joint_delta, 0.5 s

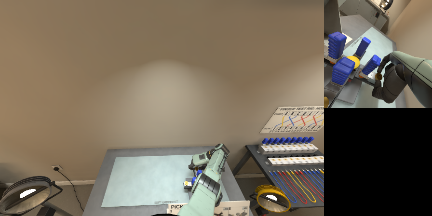R joints 35 40 39 31 -100 -124, 570 -227 108, 0 1 -100, 3 100 1, 12, tips 19 35 128, 27 79 130, 8 52 85, -13 49 76. Torso joints 774. Base. Camera 117 6 1010, 80 5 -60, 7 -100 0

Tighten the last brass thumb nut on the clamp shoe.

R500500500500500500488t493512499i506487498m500500499r500500500 B500500500
